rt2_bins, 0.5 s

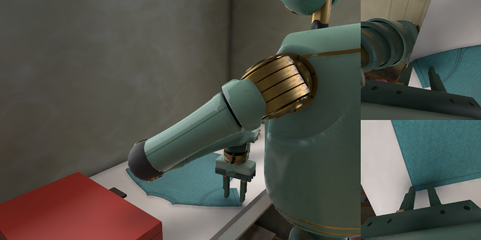R 369 -176 807, 0 0 -100, 99 16 0, 30. L 240 85 808, -1 0 -100, 99 17 -1, 40. Base. Camera -160 752 1312, 65 -70 -32, -74 -67 -3

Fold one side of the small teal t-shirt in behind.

0 129 128 117 128 128 128 186 129 128 118 128 128 128 162 128 128 128
